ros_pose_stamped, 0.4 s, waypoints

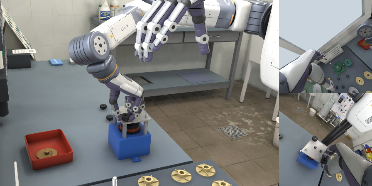R 549 -144 138, 1 -1 -100, -100 -1 0, 16, tips 14 32 124, 24 63 125, 6 63 125, -10 42 56, -22 42 51. L 573 117 390, 0 0 -100, -100 0 0, 96, tips 15 12 123, 21 -106 124, 4 -106 125, -13 -107 122, -28 -104 102. Base. Camera 819 528 505, -39 -84 -38, -92 39 6
right_pose: {position: {x: 0.5486, y: -0.1442, z: 0.1384}, orientation: {x: 0.711, y: -0.704, z: 0.007, w: 0.003}}
right_gripper: {position: 0.0160}
right_thumb: {thumb_x: 0.0139, thumb_y: 0.0318, thumb_z: 0.1235}
right_index: {index_x: 0.0241, index_y: 0.0631, index_z: 0.1250}
right_middle: {middle_x: 0.0055, middle_y: 0.0625, middle_z: 0.1252}
right_ring: {ring_x: -0.0104, ring_y: 0.0420, ring_z: 0.0558}
right_little: {little_x: -0.0220, little_y: 0.0420, little_z: 0.0507}
left_pose: {position: {x: 0.5725, y: 0.1173, z: 0.3905}, orientation: {x: 0.707, y: -0.707, z: 0.001, w: 0.001}}
left_gripper: {position: 0.0960}
left_thumb: {thumb_x: 0.0151, thumb_y: 0.0120, thumb_z: 0.1231}
left_index: {index_x: 0.0211, index_y: -0.1057, index_z: 0.1242}
left_middle: {middle_x: 0.0040, middle_y: -0.1062, middle_z: 0.1253}
left_ring: {ring_x: -0.0125, ring_y: -0.1069, ring_z: 0.1215}
left_little: {little_x: -0.0281, little_y: -0.1044, little_z: 0.1022}
base: {forward: 0.0000, left: 0.0000, turn_left: 0.000}

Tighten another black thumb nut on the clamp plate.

right_pose: {position: {x: 0.5477, y: -0.1475, z: 0.1391}, orientation: {x: 0.310, y: -0.951, z: 0.004, w: 0.000}}
right_gripper: {position: 0.0010}
right_thumb: {thumb_x: 0.0178, thumb_y: 0.0519, thumb_z: 0.1167}
right_index: {index_x: 0.0225, index_y: 0.0543, index_z: 0.1222}
right_middle: {middle_x: 0.0056, middle_y: 0.0518, middle_z: 0.1202}
right_ring: {ring_x: -0.0106, ring_y: 0.0423, ring_z: 0.0557}
right_little: {little_x: -0.0215, little_y: 0.0416, little_z: 0.0509}
left_pose: {position: {x: 0.5721, y: 0.1160, z: 0.3907}, orientation: {x: 0.707, y: -0.707, z: 0.000, w: 0.000}}
base: {forward: 0.0000, left: -0.0002, turn_left: 0.000}
